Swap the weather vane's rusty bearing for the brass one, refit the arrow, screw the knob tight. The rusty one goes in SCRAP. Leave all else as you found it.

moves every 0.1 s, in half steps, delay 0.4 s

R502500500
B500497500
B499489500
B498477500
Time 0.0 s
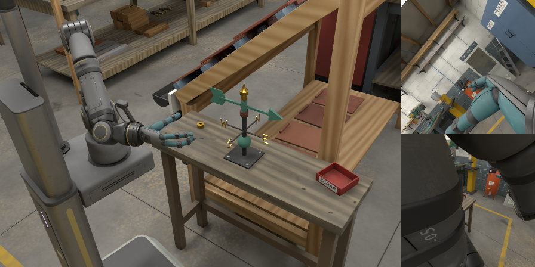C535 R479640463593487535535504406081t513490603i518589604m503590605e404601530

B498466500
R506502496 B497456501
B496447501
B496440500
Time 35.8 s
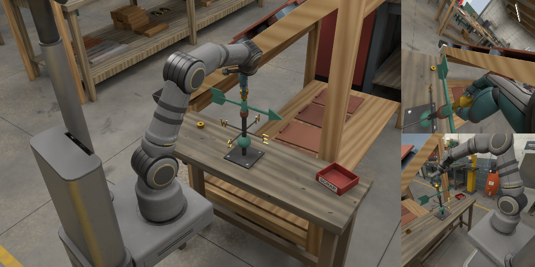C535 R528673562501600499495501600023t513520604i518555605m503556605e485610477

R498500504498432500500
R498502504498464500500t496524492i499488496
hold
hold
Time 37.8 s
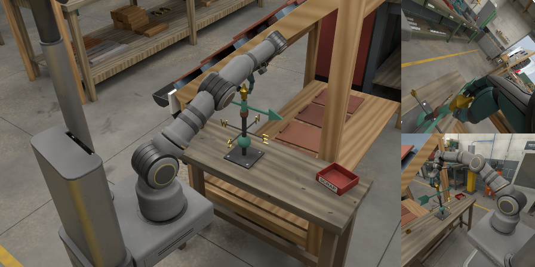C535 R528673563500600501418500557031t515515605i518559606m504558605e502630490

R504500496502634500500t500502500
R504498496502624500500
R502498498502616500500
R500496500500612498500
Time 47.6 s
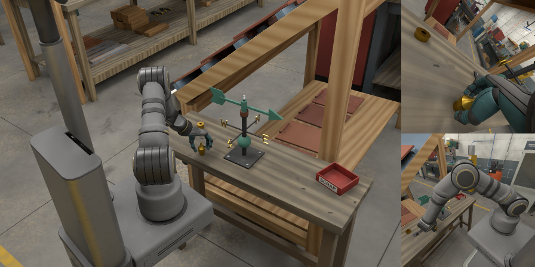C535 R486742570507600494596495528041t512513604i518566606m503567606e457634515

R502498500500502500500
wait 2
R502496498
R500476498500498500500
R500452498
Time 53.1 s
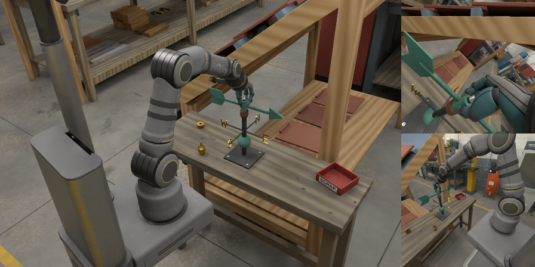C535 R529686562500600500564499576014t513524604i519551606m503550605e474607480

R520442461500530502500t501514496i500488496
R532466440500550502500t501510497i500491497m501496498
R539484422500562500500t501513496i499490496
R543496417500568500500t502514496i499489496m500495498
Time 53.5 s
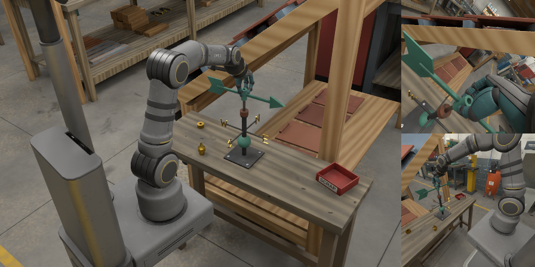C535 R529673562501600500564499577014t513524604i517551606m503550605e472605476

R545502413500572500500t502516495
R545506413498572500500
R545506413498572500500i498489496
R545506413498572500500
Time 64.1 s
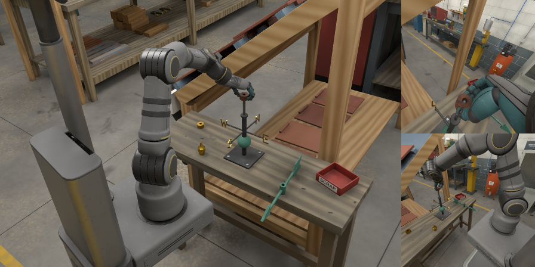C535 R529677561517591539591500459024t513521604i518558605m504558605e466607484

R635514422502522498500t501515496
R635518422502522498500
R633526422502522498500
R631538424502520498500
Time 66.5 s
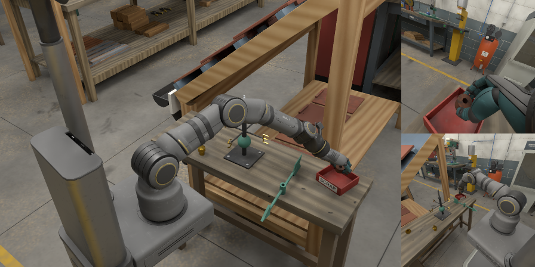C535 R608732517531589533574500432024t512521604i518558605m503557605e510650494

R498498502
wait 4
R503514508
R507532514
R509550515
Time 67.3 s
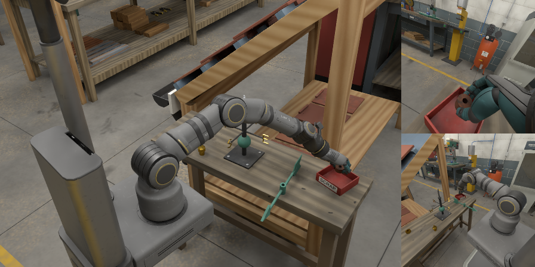C535 R608732517531589533574500432024t512521604i518558605m503557605e510650494

R505556510
R504552504
R500542500t501511497i500492498m500497499
R500526500t500504499i500497499m500499500
R500512500502502500500t500499500i500501500m500501500
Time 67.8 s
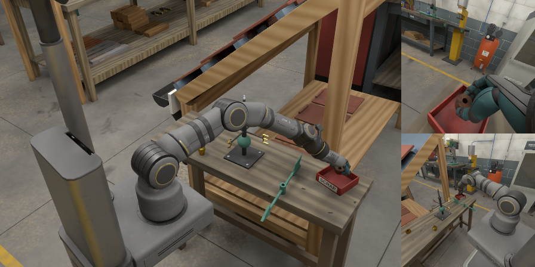C535 R609736519530589533574500432024t512521604i518558605m503557605e511655494

Rt500499500
R500496498500500500500t500499500i500502500m500502500
R498478496t500498500i500503500m500503500
R494452494m500503500
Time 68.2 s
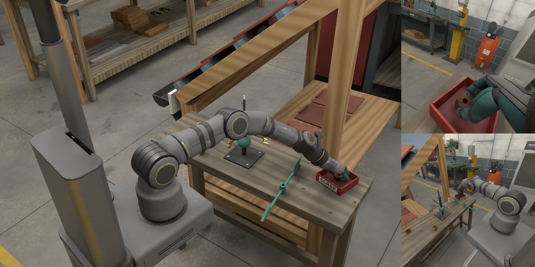C535 R609744519531589533574500432024t512520604i518558605m503557605e512662495

R486420493500498500500t500493500i500507500m500508500
R470398494t501490500i500509500m500510500
R436394504500494500500
R395402514498492502500e419366521
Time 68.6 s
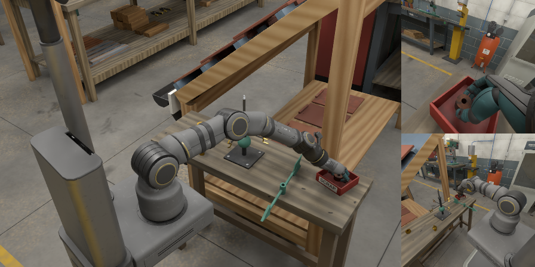C535 R609743519531589533573500432029t512518604i518560605m503559605e512662495

R364414524498488502500e394370524
R348422527498486502500e379382519
R342426528498486502500e371394506
R340428528498486502500
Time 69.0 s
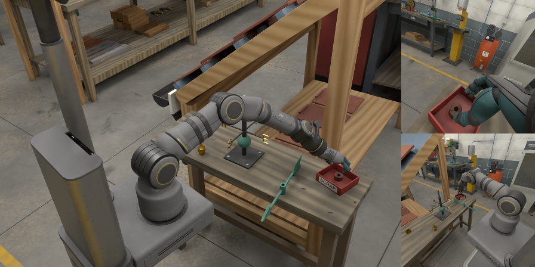C535 R605729519531589534574500433047t513510604i518569605m503569605e507646496

R340428528498486502500
R340430530498486502500
R339434538498484504500
R341442546498482504500
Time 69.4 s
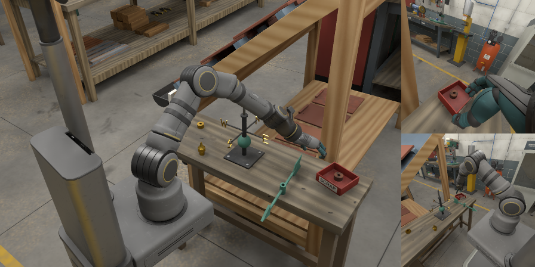C535 R581715523528589535579499439050t513508604i518570605m503570605e488626500

R344452558498476502500
R347460571498474502500
R352472587498470502500
R358482599498466502500
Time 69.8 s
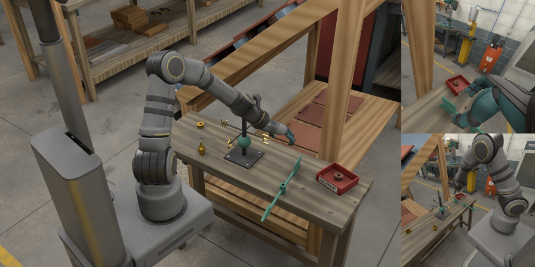C535 R554702528524590537584499446050t513508604i518570605m503570605e467611493

R365496610500462500500
R374512618500460500500
R390532627500460502500
R406552634500460502500
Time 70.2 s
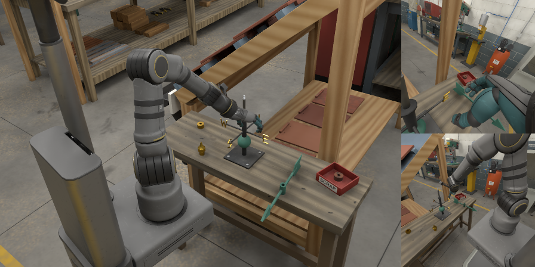C535 R528695539518590539591500458050t513508604i518570605m503570605e459604480

R425574636500460502500
R443590637500460500500
R460602634500462500500
R472608633502464500500
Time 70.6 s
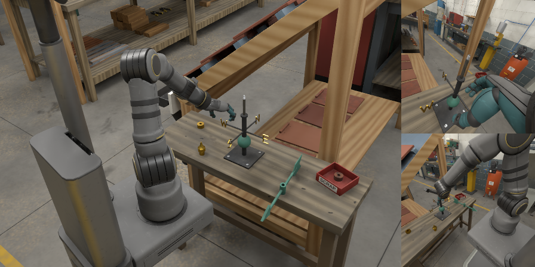C535 R506696558509591541598499480050t513508604i518570605m503570605e454606484

R480606623502468502500
R485598611502470502500
R488584593502474502500
R491568578502478500500
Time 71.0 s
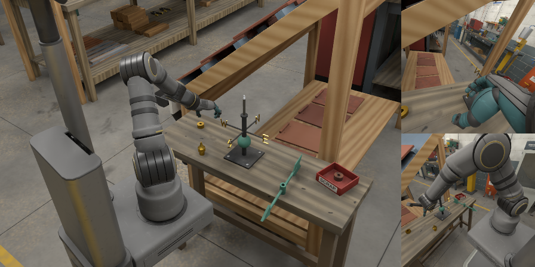C535 R494710581500591542600499502050t513508604i518570605m503570605e450618502

R494550558502484500500
R497534542502490500500
R501518524502494500500
R501508510
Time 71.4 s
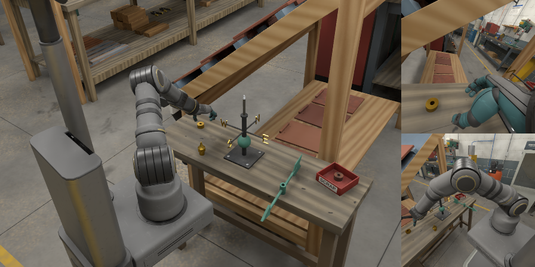C535 R489727601491591541598500520050t513508604i518570605m503570605e452636516

hold
hold
hold
hold
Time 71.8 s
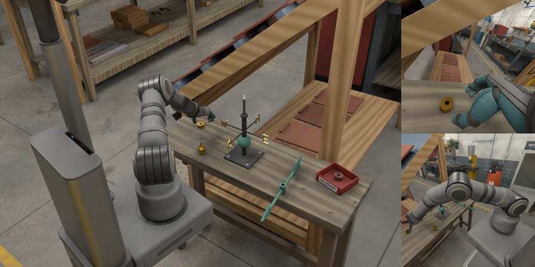C535 R488734609488591540596500527050t513508604i518570605m503570605e455645520

hold
hold
R504498498
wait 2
R497512512
R492526526t500503500i500498500m500498500
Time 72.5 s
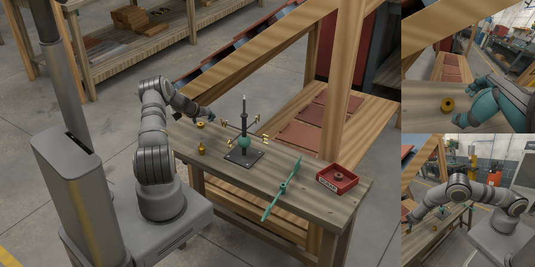C535 R488735610488591541596500527050t513508604i518570605m503570605e455646520

R490542537t500507500i500496500
R490546537t500503500i500498500
R492542530t500505500i500495500m500495500
R495534520t500504500i500495500
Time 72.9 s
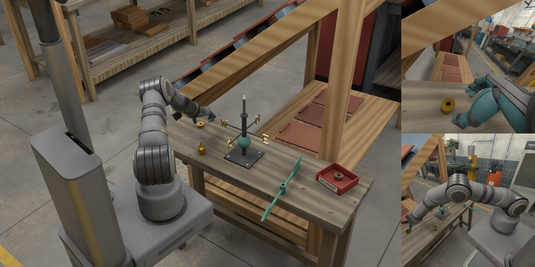C535 R488735611488591541596500528050t513508604i518570605m503570605e455646520

R497522510i500495500m500495500
R500510504t499504500i500495500m500495500
Ri500495500m500496500
R502498498500502500500t500504500i500495500m500496500
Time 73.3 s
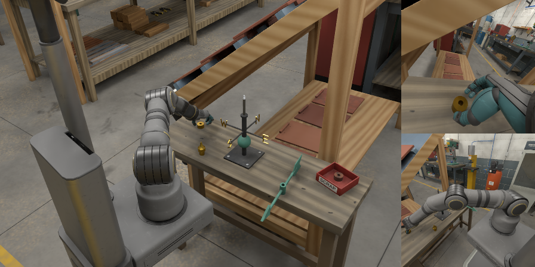C535 R487743616488591540596500527040t513513604i518566605m503566605e458657523

Rt500504500i500495500m500496500
R500498498500500500500t500499500i500495500m500496500
Ri500501500m500496500
Ri500501500m500495500
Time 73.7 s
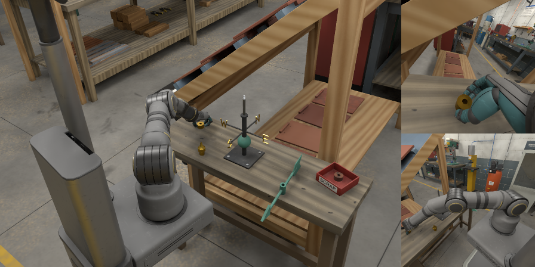C535 R486745617488591541596500527030t512517604i518559605m503561605e458661523

Rm500498500
R502500500t501509499i500493499
Rt501515497i499490498m500498499
Rt501511498i500493498m500498499
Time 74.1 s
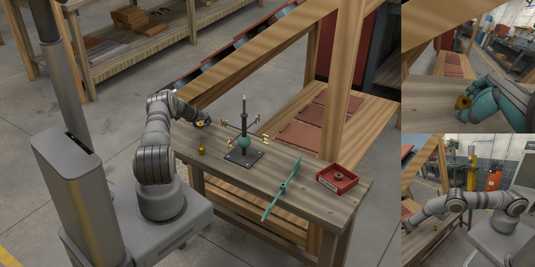C535 R486745617488591541596500527028t512516605i518558606m503556605e458661523

Rt501512498i500492498m500497499
R502486498t501515496i500490497m501496498
R500464498
R502434498t501516496i499489497m500495498
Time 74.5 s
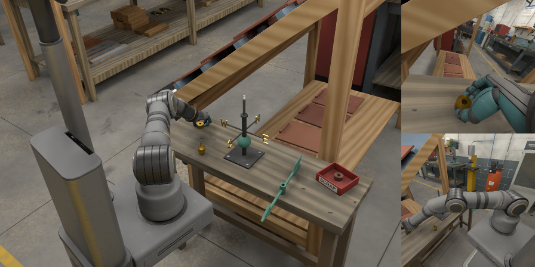C535 R486745617488591541596500527025t513518604i518556605m503555605e458661523

R504404494e507422486
R509384487t501517496i499488496m500494498e511404477
R517372477t502519495i499487496m501493498
R524368465t502521494i499485495
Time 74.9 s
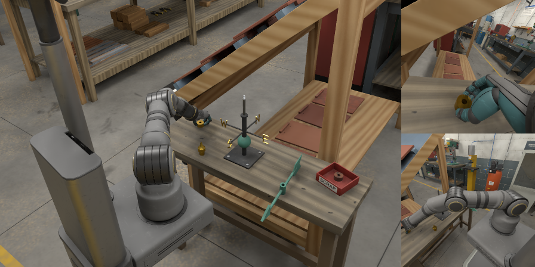C535 R486742617488591541596500527024t513519604i518556605m504556605e458660523

R531366458t502522493
R537366452t502522494m500493497
R539366448
R539364448
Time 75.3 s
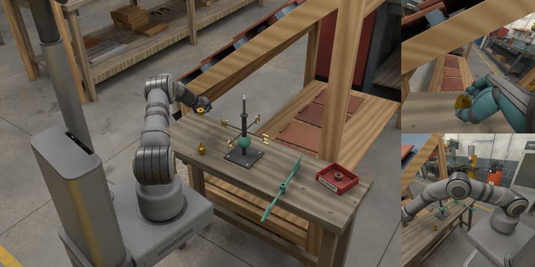C535 R488723615489591541596500527024t512519604i518555605m503555605e459645520

R537364448
R544368445500502500500
R548374437500508500500
R557386423498520500500
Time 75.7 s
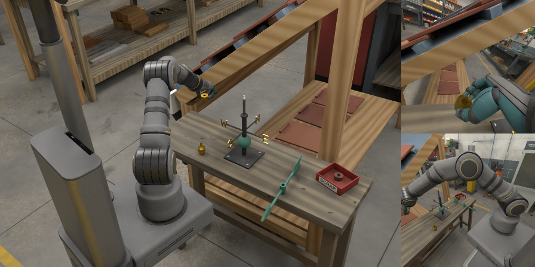C535 R494701608489591541596500527024t512519604i518555605m503555605e462627510

R566404410498532500500
R577428397496546500500
R585454385496558500500
R588476381496564498500
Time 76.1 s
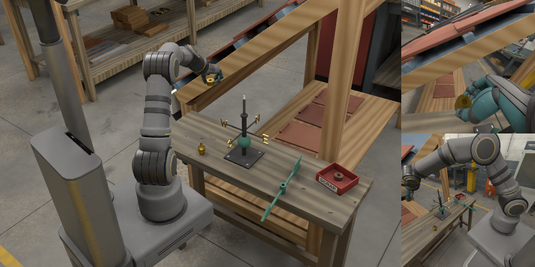C535 R501679598490590541597500525024t512519604i518555605m503555605e465615498

R585490385496568498500
R577502397496562498500
R565512414496554498500
R548524437498538500500
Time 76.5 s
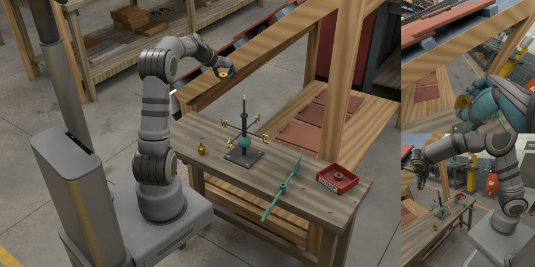C535 R514668581501591541600500499024t512519604i518555605m503555605e465608487

R528530464498524500500
R513526483
R506516494
R504506498500502500500
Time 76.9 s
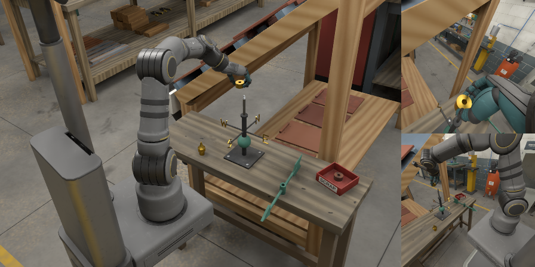C535 R527668564515592537594499465024t512519604i518555605m503555605e465606484

hold
R502500498500500500500
hold
hold
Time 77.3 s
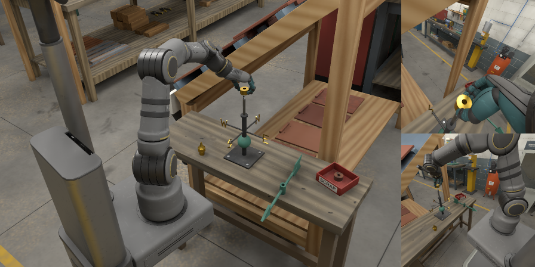C535 R529672561518592535591498459024t512519604i518555605m503555605e465607485

R500498500
hold
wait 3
R500504498
R500508498500500502500
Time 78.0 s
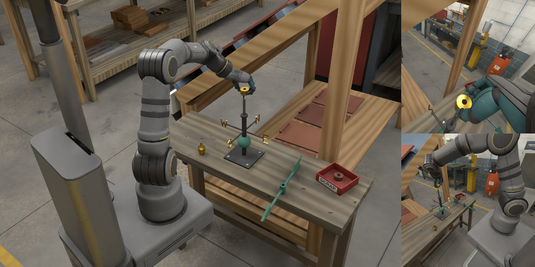C535 R529672561518592535591498458024t512519604i518555605m503555605e465607485

R500512500
R500514500
R500514500
R500514498
R502514498
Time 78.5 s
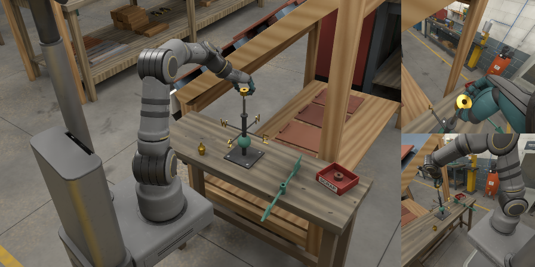C535 R529673561517592535591499459024t512519604i518555605m503555605e465607485

R502514498
R502514498t503522494m501492497
R500514498
R500512498
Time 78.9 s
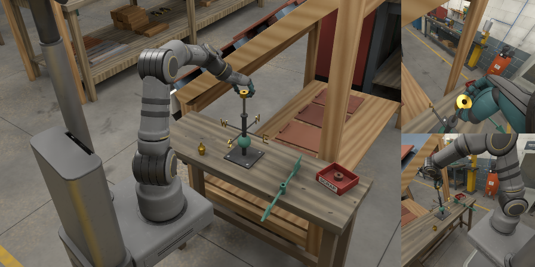C535 R529676561517592535591499458024t512519604i518555605m503555605e465607486

R502512500
hold
hold
hold
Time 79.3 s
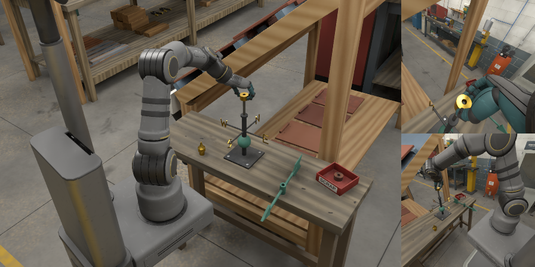C535 R529678561517592535591499458024t513519604i518555605m504555605e465608487

R500502498
R500520498
R502544498
R502564500
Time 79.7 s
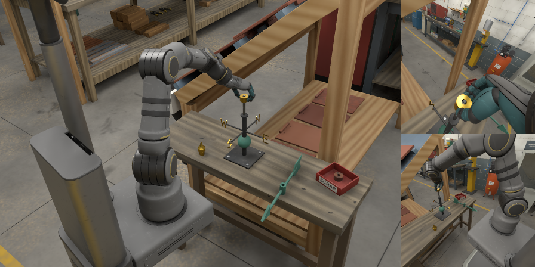C535 R529680561517592535591499458024t513519604i518555605m504555605e466608487

R502572498
R500564500
R500550498t502517496i499489497m500494498
R502530498t501506499i500496499m500498499
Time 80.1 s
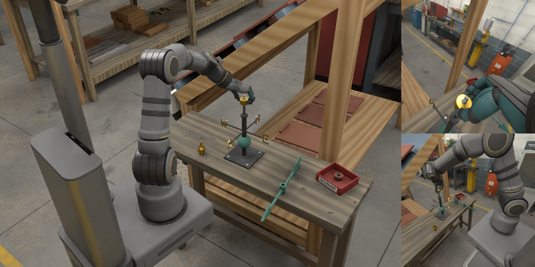C535 R529684561517592535591499458024t513519604i518555605m504555605e466609488

Rt500499500i500501500m500501500
Rt500499500i500501500
Rt499498500i500502500m500502500
Rt500498500i500502500m500503500
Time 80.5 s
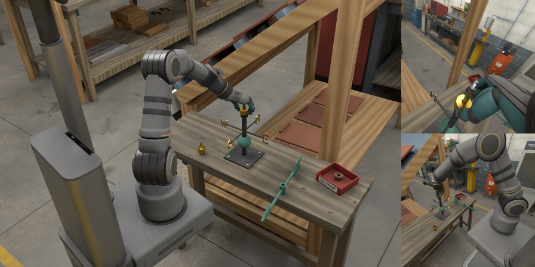C535 R529694561517592535591499459024t513519604i518556605m504555605e466612493

Rt500495500i500506500m500507500
Rt500491500i500511500m500512500
R500498500i500511500m500511500
Rt500496500
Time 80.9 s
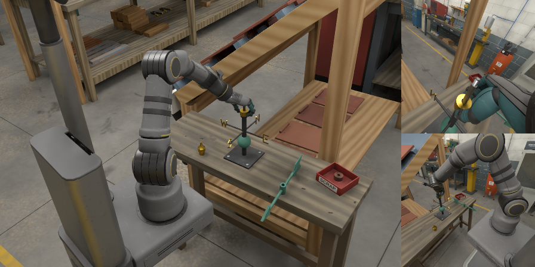C535 R529695561517592535591499458028t513516605i518558606m504557605e466612494

Ri499503500
hold
hold
hold
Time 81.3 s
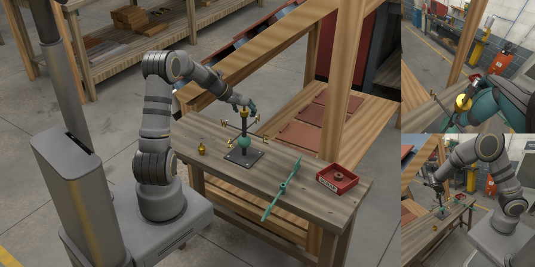C535 R529695561517592535591499458046t513509605i518568606m504568605e466612494

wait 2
R502496498
R498480492
R495460482t500502500i500498500m500498500
R494436464498502502500t500505500i500497500
R502424442494504504500t500502500i500499500
R523440415487508509500t500506500i500496500m500498500
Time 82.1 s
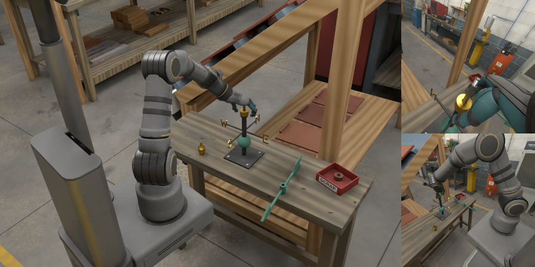C535 R529695561517592535591499459050t513508605i517571606m504570605e466612494

R545468393481512513500t500499500i501500500m499500500
R562494378477516515500i500501500m500501500
R568508372475518514500m500501500
R568526372475518514500
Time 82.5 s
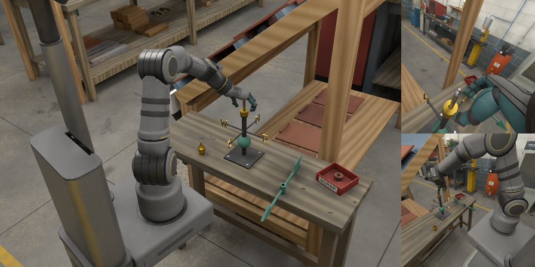C535 R528685554517593533590499457045t513511605i517568606m504569605e465608486

R566544376477516515500
R561570388483512511500
R554592399488508507500
R545610415
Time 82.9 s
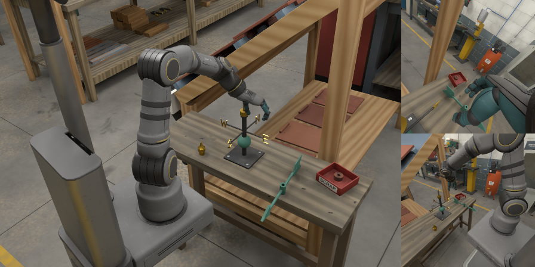C535 R538684534511597520586500450046t513510605i518569606m503569605e467605479

R539622426496502502500
R530624440e549538549
R525620451
R516606467
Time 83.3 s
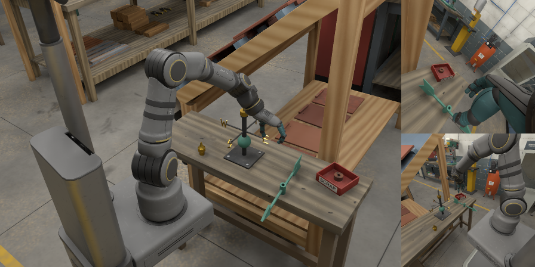C535 R548696515506599509583500444046t513510605i517569606m503569605e471606480

R509592479
R505570488
R502548494
R502526498
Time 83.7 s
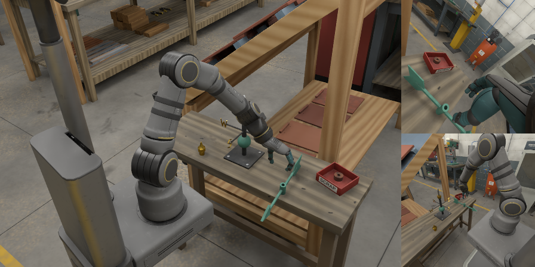C535 R553716505506600508582500443046t513510605i517569606m503569605e479612488

hold
hold
hold
R506518506502502502500
